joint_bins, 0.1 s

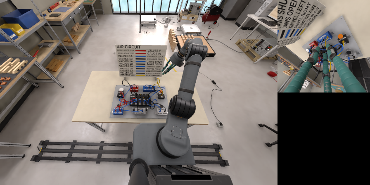R joints 20 -1 54 62 -1 88 123, 656 -76 268, -2 43 -90, 6 -90 -43, 29. Torso joints 924. Base. Head 0 57. Camera 9 169 912, 54 0 -84, 0 -100 0

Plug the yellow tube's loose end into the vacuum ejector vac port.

130 127 132 110 119 146 123 137 128 128 128 128 128 128
